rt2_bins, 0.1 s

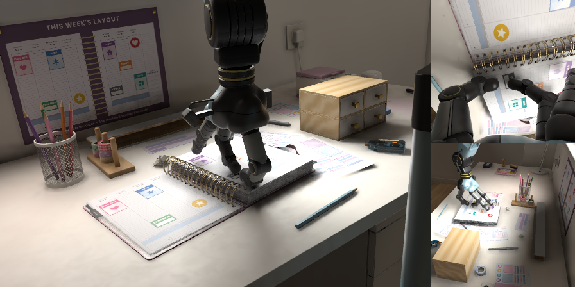R 348 -144 30, 7 -3 -100, 93 -37 8, 15, tips 0 -20 156, 30 125 157, 0 18 160, -30 125 157. Base. Camera -101 385 361, 65 -68 -36, -74 -66 -9

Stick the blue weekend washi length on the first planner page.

0 128 127 131 128 128 128 227 128 128 128 128 128 128 128 128 128 128 128 128 128 128 128
